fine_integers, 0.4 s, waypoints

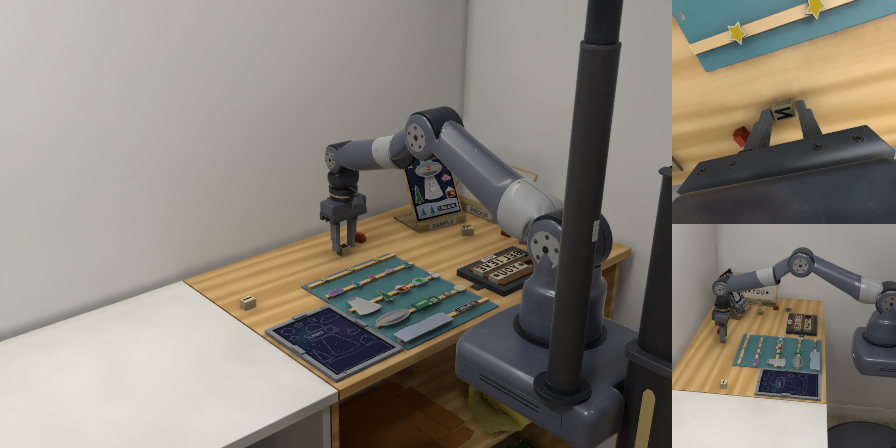R 720 -33 28, 0 1 -100, -3 100 1, 37. Base. Camera -676 1090 844, 72 -57 -39, -62 -78 -1
71957,-3274,2803,549,-31401,-82,3696,0,0,0

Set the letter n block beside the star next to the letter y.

71969,-3188,2810,551,-31402,-82,1996,2,17,3
